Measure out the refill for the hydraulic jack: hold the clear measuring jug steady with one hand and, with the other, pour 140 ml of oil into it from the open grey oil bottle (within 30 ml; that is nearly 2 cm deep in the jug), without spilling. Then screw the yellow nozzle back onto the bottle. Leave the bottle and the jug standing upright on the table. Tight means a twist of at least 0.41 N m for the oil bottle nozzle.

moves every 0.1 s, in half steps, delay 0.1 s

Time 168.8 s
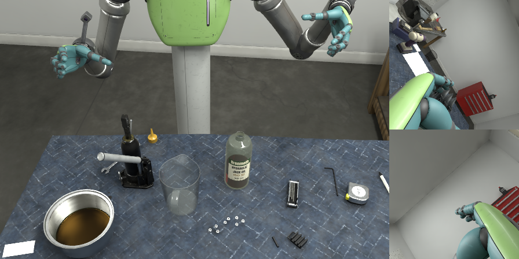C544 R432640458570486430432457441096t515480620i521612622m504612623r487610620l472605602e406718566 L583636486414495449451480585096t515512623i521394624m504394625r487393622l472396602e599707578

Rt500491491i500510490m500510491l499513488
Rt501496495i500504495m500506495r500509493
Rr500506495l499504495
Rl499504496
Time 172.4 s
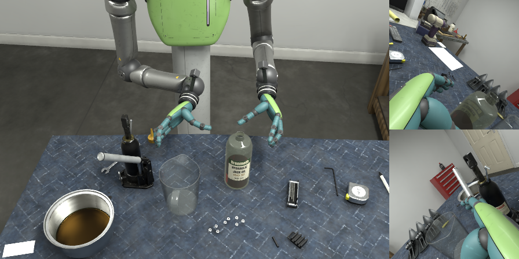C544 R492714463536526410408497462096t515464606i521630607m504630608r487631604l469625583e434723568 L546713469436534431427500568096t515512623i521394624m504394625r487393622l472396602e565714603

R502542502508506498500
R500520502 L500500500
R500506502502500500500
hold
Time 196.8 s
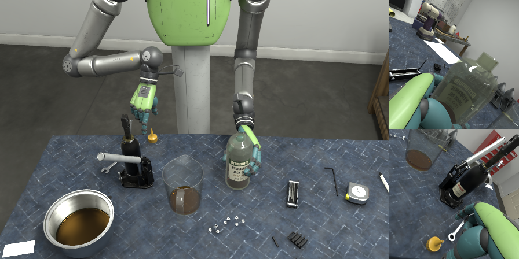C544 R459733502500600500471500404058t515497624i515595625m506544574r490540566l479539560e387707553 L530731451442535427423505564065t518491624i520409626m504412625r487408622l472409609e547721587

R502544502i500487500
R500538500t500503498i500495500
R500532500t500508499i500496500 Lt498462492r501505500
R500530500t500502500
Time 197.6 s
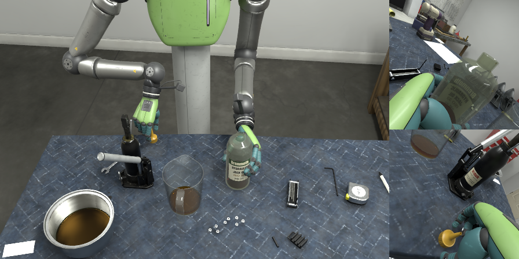C544 R460748503500600500471500404033t515512625i515577625m506544574r490540565l479539559e386706558 L530731451442535427423505564065t518491624i520409626m504412625r488408621l472409609e547721587

R500516500t500501500i500502500
Rt500501500
hold
Rt500501500i500499500
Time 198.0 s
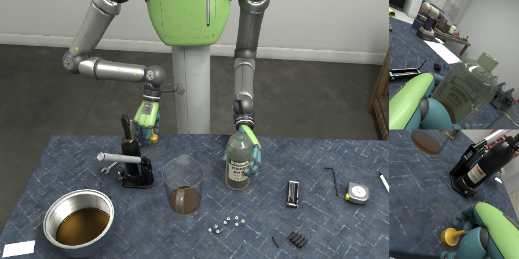C544 R460751503500600500471500404034t515513625i515580625m506544574r490540566l478539560e386706559 L530731451442535427423505564065t518491624i520409626m504412625r488408621l472409609e547721587

Rt500505500i500495500
hold
Rt500505500i500495500
Rt500504500i500495500
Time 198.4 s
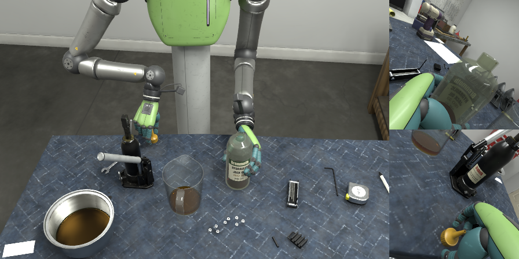C544 R460751503500600500471500404027t515517625i515576625m506544574r490540566l478539560e386706559 L530731451442535427423505564065t518491624i520409626m504412625r488408621l472409609e547721587

Rt500504500
Rt500504500i500496500
Rt500505500i500496500
Rt500505500i500496500
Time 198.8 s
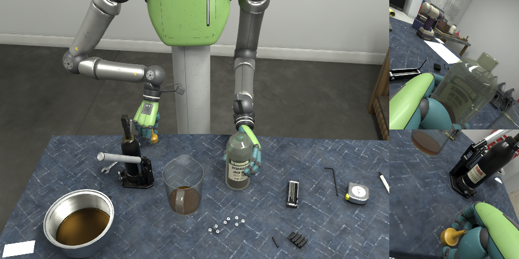C544 R460751503500600500471500404020t515522625i515571625m506544574r490540566l478539560e386706559 L530731451442535427423505564065t518491624i520409626m504412625r488408621l472409609e547721587

Rt500505500i500496500
Rt500502500i500499500
Rt501514496i501486496m500500498r500500498l500500498
Rt502526491i503474491m500500497r500500497l501500497
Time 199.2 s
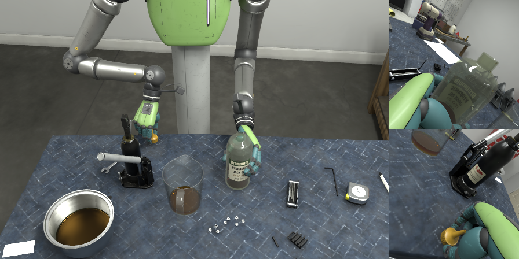C544 R460751503500600500471500404016t515525625i515569626m506544574r490540566l478539560e386706559 L530731451442535427423505564065t518491624i520409626m504412625r488408621l472409609e547721587

Rt503533487i505468487m500500497r500500497
Rm500500497r500500497l501501497 Lt497462492m501515498r500505500l501502501
Ri506467486m500500497r500500497
Rm500500497r500500497l501500498
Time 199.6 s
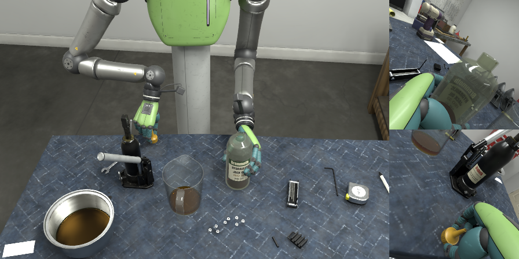C544 R460751503500600500471500404013t515527624i515568625m506544570r490540562l479540556e386706559 L530731451442535427423505564066t518491624i520409626m504412625r488408621l472409609e547721587

Rm500500497r500500497l500500498
hold
Rm500500497r500501497l500500498
hold
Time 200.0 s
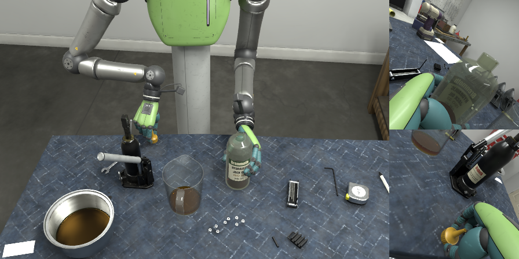C544 R460751503500600500471500404013t515527624i516568625m506544567r490540559l479540554e386706559 L530731451442535427423504564066t518491624i520409626m505412625r488408621l473409609e547721587

Rm500500497l500501498
R502486498500498502500
R503466493m500501498r500501499e502500481
R511448486e510504469
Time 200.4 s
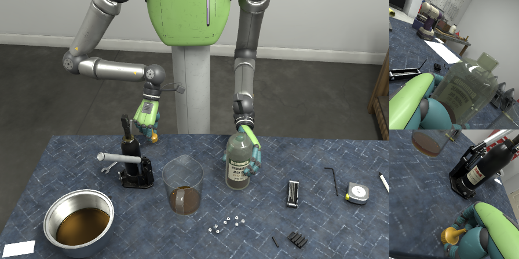C544 R460748502500600500472500404013t515527624i516568625m506544564r490541557l478541552e386707558 L530731451442535427423504564066t518491624i520409626m505412625r488408621l473409609e547721587

R522434475500498500500
R532426467500496500500r499501499l500501499
R539422460500494500500
R545420457502492500500e559512425
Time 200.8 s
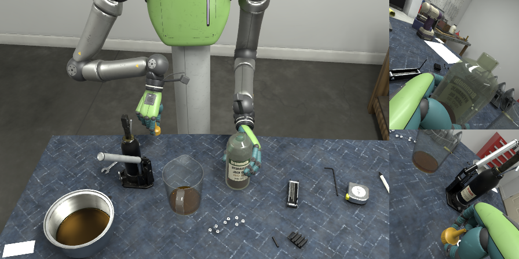C544 R465734497500600500474500404014t514527624i516568625m506545563r490542556l478541551e391709550 L530731451442535427423504564066t518491624i520409626m505412625r488408621l473409609e547721587

R548422456502490500500e563506418
R549430458500488500500e569506434
R554438461500484500500e608536491
R558444462500480500500e645552531
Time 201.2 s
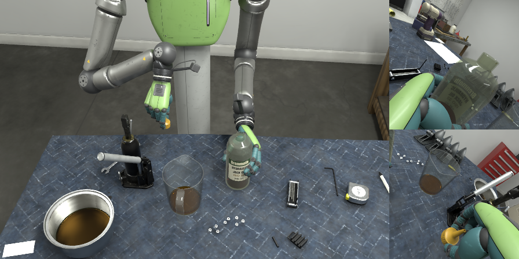C544 R476717487500600500482500402014t514527624i516568625m506545563r490542556l478542551e405711534 L530731451442535427423504564066t518491624i520409626m505412625r488408621l473409609e547721587

R564450463500478500500t506531487r500501500e640534515
R569450458500474500500e614504480
R575450455500470500500e586484453
R577450456500470498500e565472438
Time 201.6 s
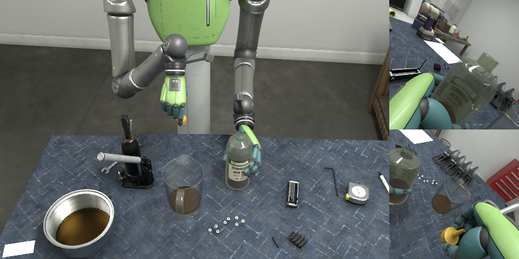C544 R490706479500600501501501400014t517527624i516568625m506545563r490543556l478542551e434717535 L530731451442535427423504564066t518491624i520409626m505412625r488408621l473409609e547721587

R577450456498470498500t502531488e537458419
R577450456498470498500e511442402
R575454457500468498500e500430398
R573460457502468498500e496428407
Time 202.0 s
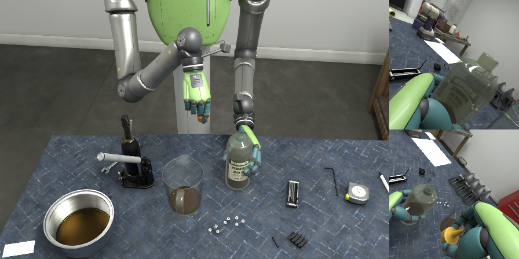C544 R507695469499600500524500403013t517527624i516568625m506545563r490543556l478542551e443708517 L530731451442535427423504564066t518491624i520409626m505412625r488408621l473409609e547721587

R567472458502468498500e494432426
R563486459500466498500e488438437
R554500465500466498500e480446451
R547510468500468498500t501531488e481456463
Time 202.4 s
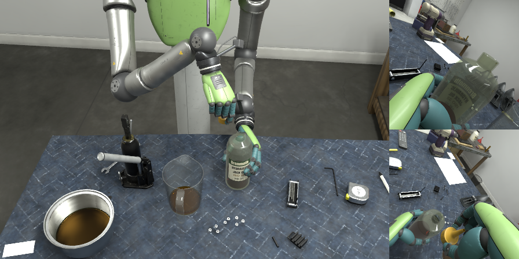C544 R522690461499600500548500412013t517527624i516568625m506545563r490543556l478542551e443693500 L530731451442535427423504564066t518491624i520409626m505412625r488408621l473409609e547721587

R539516472502472498500e492474479
R532518475502476498500
R527516481500480498500
R520510486500472498500
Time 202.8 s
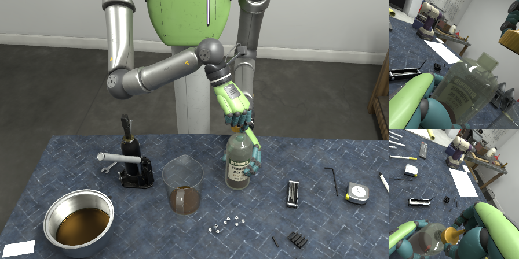C544 R530693455499600500565501424014t515527624i516568625m506545563r490543556l478542551e442686494 L530731451442535427423504564066t518491624i520409626m505412625r488408621l473409609e547721587

R511506492500448498500
R501502496500426498500
R498500498502412498500
R498500500502404498500
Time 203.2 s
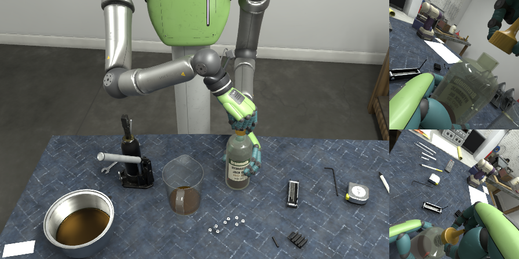C544 R532694454499600500591501458013t515527624i516568625m506545563r490543556l478542551e440683493 L530731451442535427423504564066t518491624i520409626m505412625r488408621l473409609e547721587

R500500500502400498500
R502498500500400498500e527440470
R502498502500398498500e527410460
R500498500502406498500e535398462
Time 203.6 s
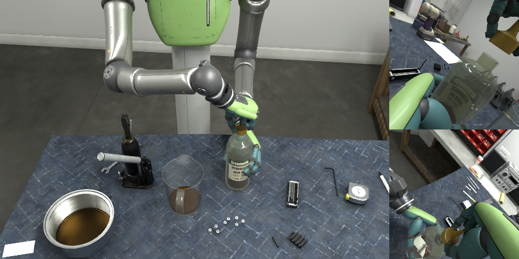C544 R533694454499600500595501531013t514528624i516568625m506545563r490543556l478542551e443674487 L530731451442535427423504564066t518491624i520409626m505412625r488408621l473409609e547721587

R500496500502416498500e548406476
R500496500500436498500e549432488
R500498500500468498500e528466497
hold
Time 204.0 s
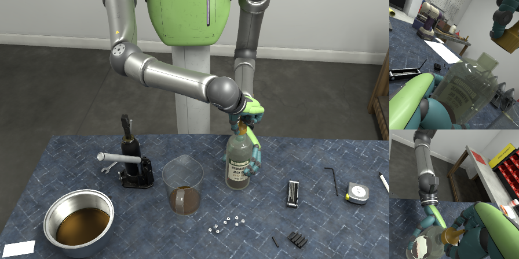C544 R532693454500600500565500576013t514528624i516568625m506545563r490543556l478542551e452655482 L530731451442535427423504564066t518491624i520409626m505412625r488408621l473409609e547721587

hold
R500500500500500500500
hold
hold
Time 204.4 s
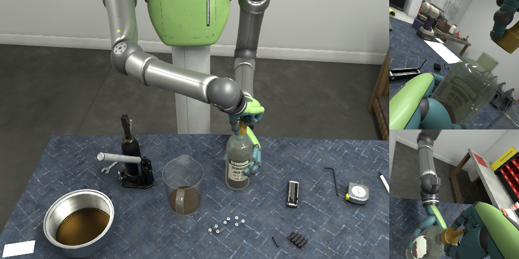C544 R532693454500600500564500577013t514527624i516568625m506545563r490543556l478542551e453654482 L530731451442535427423504564066t518491624i520409626m505412625r488408621l473409609e547721587

R500502502498500502500
R503504506495500505500t505531488
R503508507491500506500e495488497
R503508507489500506500e493484495
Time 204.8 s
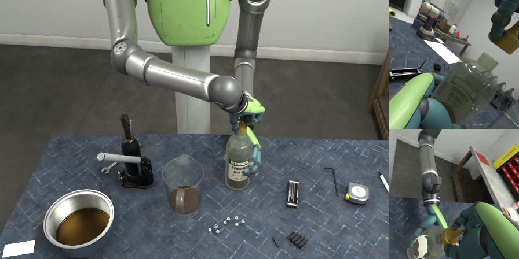C544 R533694454498600497564503577014t515527624i516568625m506545563r490543556l478542551e453654482 L530731451442535427423504564066t518491624i520409626m505412625r488408621l473409609e547721587

R503508507489500508500e495484497
R505510507488500511500e501480496
R505510507484500513500e504472497
R505510507484500513500e506474497
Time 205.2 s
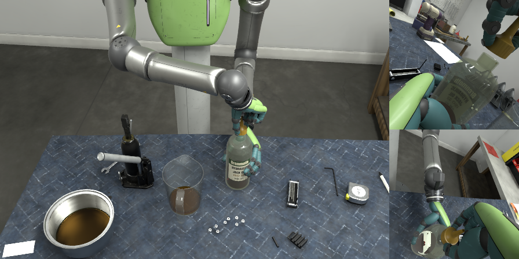C544 R533696456491599488563515576014t516527624i516568625m506545563r490543556l478542551e452650481 L530731451442535427423504564066t518491624i520409626m505412625r488408621l473409609e547721587

R503510506489500508500
R500508502
R497506496
R495502493 Lt498462492m499515498r500506500l499502501
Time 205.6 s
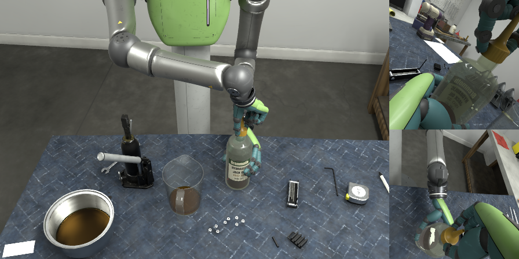C544 R533698456486597482562523575014t516527624i516568625m506545563r490543556l478542551e453647480 L530731451442535427423504564066t518491624i520409626m505412625r488408621l473409609e547721587

R492500489507500495500
R492502489512500489500
R492506491518500486500e492508500
R495506495519500484500e492504500 L500504502
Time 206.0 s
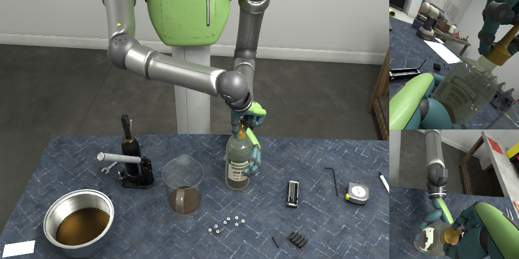C544 R532699455491599488563515576014t516527624i516568625m506545563r490543556l478542551e452648480 L530731451442535427423504564066t518491624i520409626m504412625r487409621l472410609e547721587

R497506494517500484500e494510501
R500510498514500489500
R500508500507500495500
R500506502
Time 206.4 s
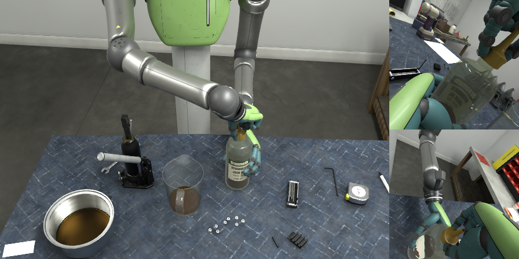C544 R532700454500600500564500577014t516527624i516568625m506545563r490543556l478542551e451651481 L530731451442535427423504564066t518491624i520409626m504412625r487409621l472410609e547721587

R500504502
hold
Rt502530488i505466485
hold
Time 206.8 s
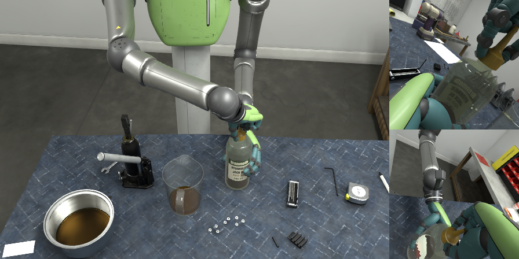C544 R532701455500600500564500577014t516528624i516568625m506545563r490543556l478542551e451651481 L530731451442535427423505564066t518491624i520409626m504412625r487409621l472410609e547721587

R500502500500508500500t503534486i506463482
R500502500500530500500t504535486i506462482
R498500498502556500500
R498500498502580500500t505535485e411502495
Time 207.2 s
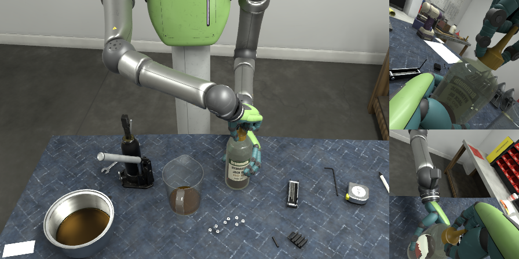C544 R532701455500600499575501566013t514528624i515568625m506545563r490543556l478542551e447652480 L530731451442535427423504564066t518491624i520409626m504412625r487409621l472410609e547721587

R500500498502592498500e410488497
R500500500500590498500
R500498500502584498500
R500498502502578498500
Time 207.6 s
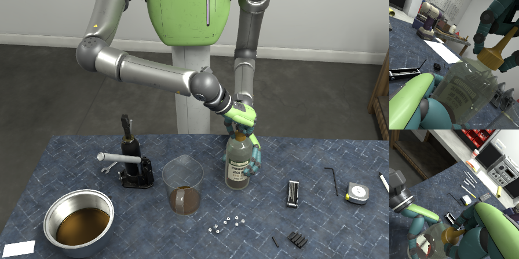C544 R532701455499600499600501507013t515528624i515568625m506545563r490543556l478542551e430649480 L530731451441535427423504564066t518491624i520409626m504412625r487409621l472410609e547721587

R500500502502576498500e480488500
R500500502502576500500e493536505
R500500500502588500500e510562508 Lt497462492m501515498l501502500
R500500500500598500500e529548504
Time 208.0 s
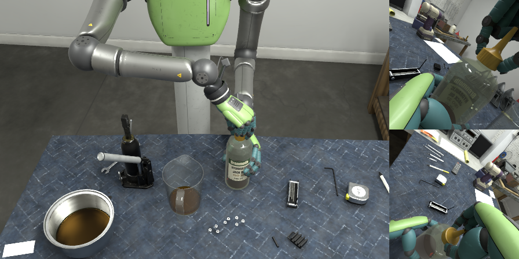C544 R532701455500600501587501451013t514528624i515568625m506545563r490543556l478542551e425649480 L530731451441535427423504564066t518491624i520409626m504412625r487409621l472410609e547721587

R502502500500602500500e551526500
R502502500500602500500e569516499 Ll500504501
R500500500500602502500e581502498
R500500500500604502500e592498502
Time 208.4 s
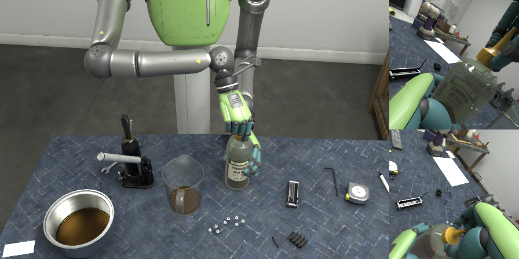C544 R532701455502600501531500405013t514528624i515568625m506545563r490543556l478542551e434656481 L530731451441535427423504564065t518491624i520409626m504412625r487409621l472410609e547721587

R502502502501604504500e599488507
R502502502503602504500e600470509
R500502500503602504500e596468514
R500500502501600504500e591466519
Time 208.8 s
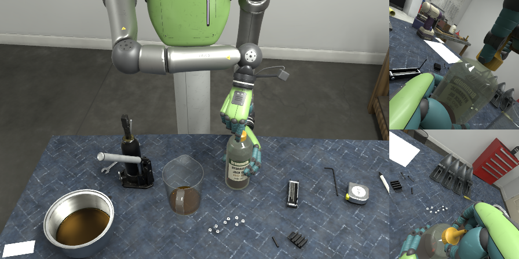C544 R532701455502600500456501410013t514528624i515568625m506545563r490543556l478542551e454653482 L530731451441535427423504564065t518491624i520409626m504412625r487409621l472410609e547721587

R500500502501586504500e578478522
R500500500503566504500e559484519
R500500500502538502500e533488512
hold
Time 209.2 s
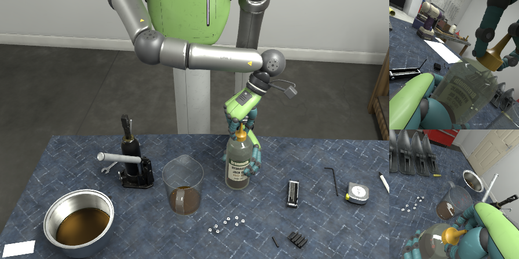C544 R533701455501600500415501448013t514528624i515568625m506545563r490543556l478542551e469648485 L530731451441535427423504564065t518491624i520409626m504412625r487409621l472410609e547721587

hold
hold
Rt505527491i505470488
Rt501509498i501489498
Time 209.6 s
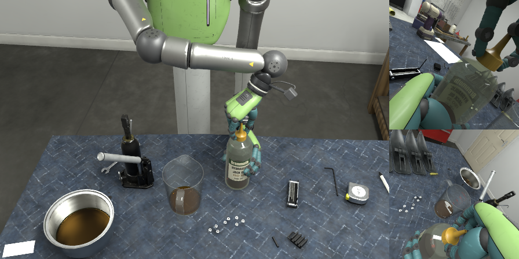C544 R533701455501600500414501450013t514528624i515568625m506545563r490543556l478542551e471647486 L530731451441535427423504564065t518491624i520409626m504412625r487409621l472410609e547721587

Rt500499500i500501500
R500500500t500499500
Rt500498500i500501500
Rt500498500i500501500
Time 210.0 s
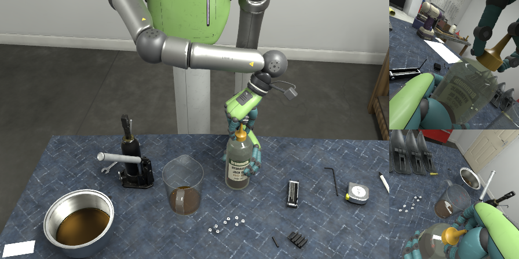C544 R533701455501600500414501449017t514525624i515571626m506545563r490543556l478542551e471647486 L530731451441535427423504564065t518491624i520409626m504412625r487409621l472410609e547721587

Rt500493500i500505500m500500502r500499501l500499501
Rt501489500i500511499m500500503r500499502
Rt501491500i500508500m500499509r500498506l500499504
Ri500503500m500499507r500499504l501497505
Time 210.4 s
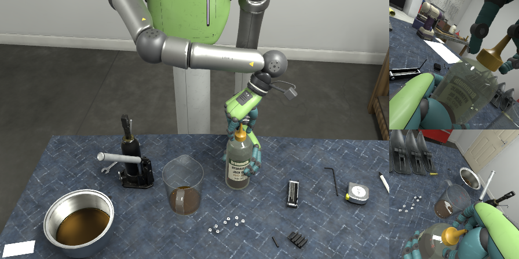C544 R532701455501600500414501450029t514517624i515578625m506545565r490542557l478541552e471647486 L530731451442535427423504564065t518491624i520409626m504412625r487409621l472410609e547721587

R500500500500494500500t500499500m500498509r500499507l501499506
R500500500500466500500m500500508
R500500498500434500500m500501508r500499503l500501503
R500500498498414498500m500502505r500500502e432474475
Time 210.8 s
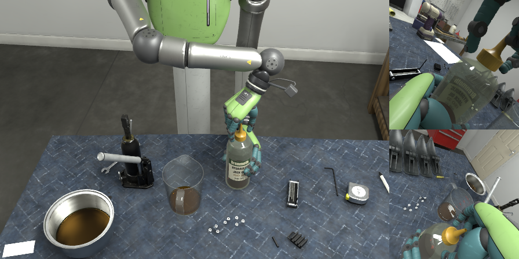C544 R533701455501600500424501435031t515515624i515579625m506543576r490541565l478539558e468647485 L530731451442535427423504564065t518491624i520409626m504412625r487409621l472410609e547721587

R500500500500404498500m500501503r500500501l501500501e418492477
R500500500500402500500m500501502e411518483
R500500498500402500500e408522487
R500498498500400498500l500499500e409506491
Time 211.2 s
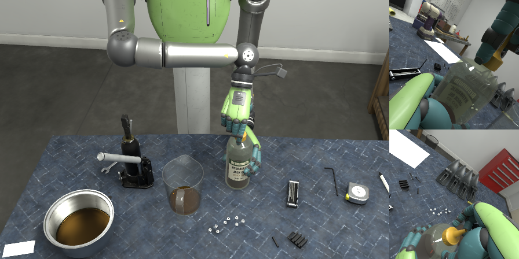C544 R533701455500600500486500401032t515515624i515579625m506544580r490540566l479540559e452646480 L530731451441535427423504564065t518491624i520409626m504412625r487409621l472410609e547721587

R500500500500398498500m499499499e411494495
R500500500498398498500m499499498e420490499 Lt496462491r501506501l501503501
R500500500500402498500m500499497e433490503
R500498498500408498500m500500497
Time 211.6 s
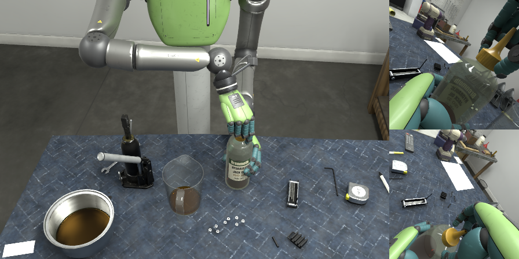C544 R532702456500600500558500419031t515515624i515579625m506543579r490540566l478539559e433645479 L530731451441535427423504564065t518491624i520409626m504412625r488408622l472410609e547721587

R502498498500416498500m500500497
R502498498500420498500m500500496 Lt496462492r501505500
R500500498500424498500
R500502498500426500500
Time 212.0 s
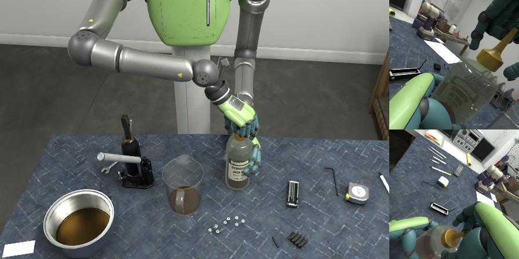C544 R533701455500600500595500469031t515515624i515579625m506543575r490540566l478539559e426645479 L530731451442535427423504564065t517491624i520409626m504412625r488408622l473410609e547721587

R500502500500422500500
R500502502500416500500
R498502502500412498500
R500500502498404498500e582510500
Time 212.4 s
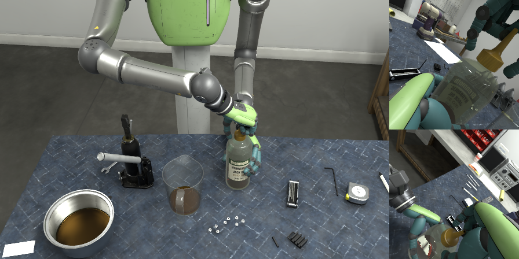C544 R532701455500600500596500528031t515515624i515579625m506543574r490540566l478539559e431651480 L530731451442535427423504564065t517491624i521409626m504412625r488408622l473410609e547721587

R500502500498412498500t500502500i500498500e588488501
R500504500500436500500t501507500i501493500m500500499r500500499l500501499e572484502 Lt498462492r500505500
R498506498500462500500t500502500i500498500m501500500r500499500l501500500
Rt500499500i500501500m500500501r500500501
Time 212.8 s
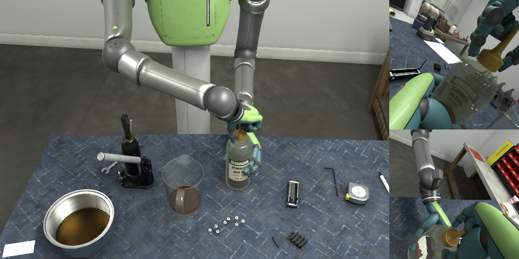C544 R532702455501600501567499574026t515518624i516575626m506543573r490540566l478539559e447651480 L530731451442535427423504564065t517491624i521409626m504412625r488408622l473410609e547721587

Rr500500501
hold
hold
Rt500505500i500495500
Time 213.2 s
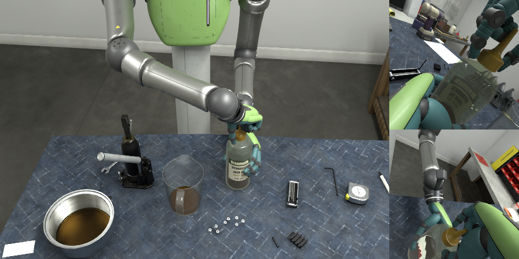C544 R532702455501600501564499577029t515516624i515577625m506543574r490540566l479539559e450651481 L530731451442535427423505564065t517491624i521409626m504412625r488408622l473410609e547721587

hold
Rt500505500i500495500
R500500500t500504500i499495500
Rt500503500i499495500 Lt499462492l500504501
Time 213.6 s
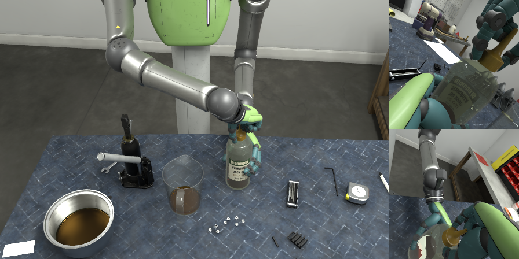C544 R532702455501600500564499577022t515521624i515573626m506543574r490540566l479539559e450651481 L530731451442535427423505564065t517491624i521409626m504412625r488408622l473410609e547721587

Rt500503500i500494500
Rt500503500i500494500
Rt500504500i500499500
Rt501512497i502487496m500500499r500500499l500500499
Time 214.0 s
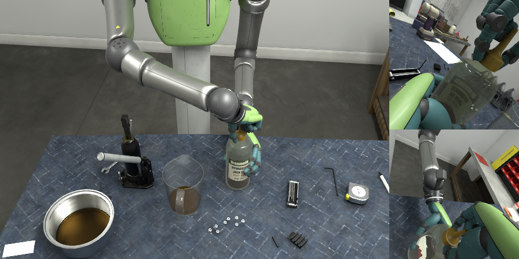C544 R532702455501600500564499577017t515523624i515568626m506543574r490540566l479539559e450651481 L530731451442535427423505564065t518491624i521409626m504412625r488408622l473410609e547721587

Rt502526492i504473490m500500497r500500497l500500498
Rt504537485i507462482l501500497
Rm500500497r500500497
R500500500500508500500t505538484i507463482m500500497r500500497l501501497
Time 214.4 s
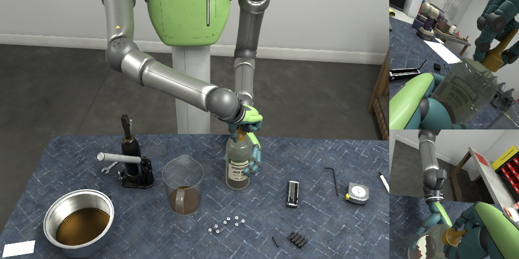C544 R532702455501600500564499577014t515525624i515566625m506543572r490540564l479539557e450651481 L530731451442535427423505564065t518491624i521409626m504412625r488408622l473410609e547721587

R500500500500526500500m500500497r500500497
R500500498500548500500m500500497r500500497l500500498
R500500498500566500500m500500497r500500497l500500498
R500500498500574500500e426488496
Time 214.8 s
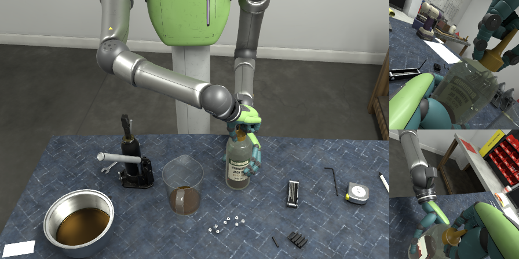C544 R532702455500600500582500558014t515526624i516566625m506543568r490540560l479539554e444652480 L530731451442535427423505564065t518491624i521409626m504412625r488408622l473410609e547721587

R500500500500578500500m500500497r500501497l500501498
R500498500500578500500 Lt500462491m500515497r500505500
R500498500502576500500m500500497
R502498500502576500500
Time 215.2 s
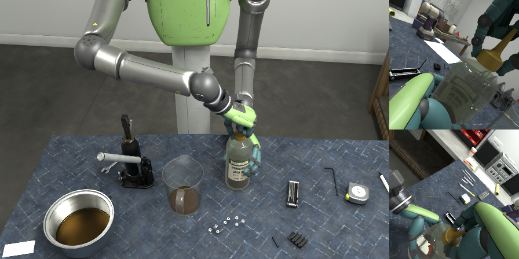C544 R532703455500600500600500504014t515526624i516566625m506543565r490541557l479540552e429648479 L530731451441535427423504564065t518491624i521409626m504412625r488408622l472410609e547721587

R502498502502572500500m500501498r499501499l500501499e488480500
R500500502502572500500e494520503
R500500500500576500500e507528503
R500500498500578502500t506537484m500501499r500502499
